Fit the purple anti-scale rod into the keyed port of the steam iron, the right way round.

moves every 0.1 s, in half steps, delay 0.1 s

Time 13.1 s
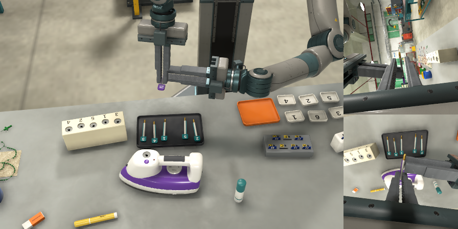C549 R489702459496597475599499483007e422623524 L490702468402501518501600500022e623713510

L491498504
hold
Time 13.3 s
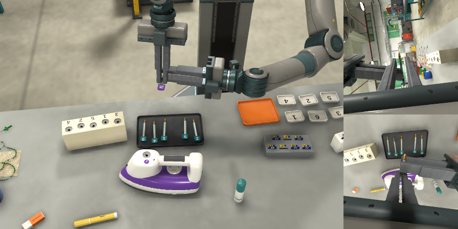C549 R489702459496597475599499483007e422623524 L488702468402501517501600500022e621713510

hold
L504498502500500500478
hold
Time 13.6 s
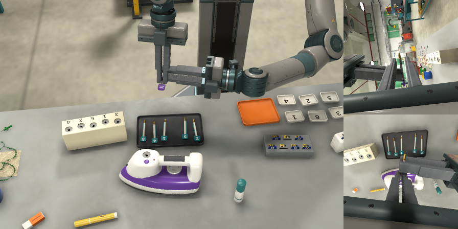C549 R489702459496597475599499483007e422623524 L488702469402501517501600500022e620713510

hold
hold
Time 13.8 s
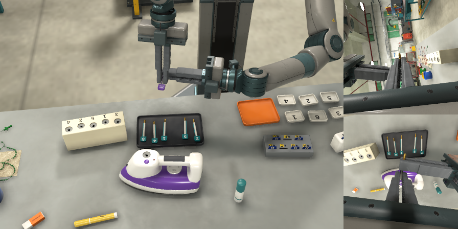C549 R489702459496597475599499483007e422623524 L488702468402501517501600500005e620713510

R504498502499500502527
hold
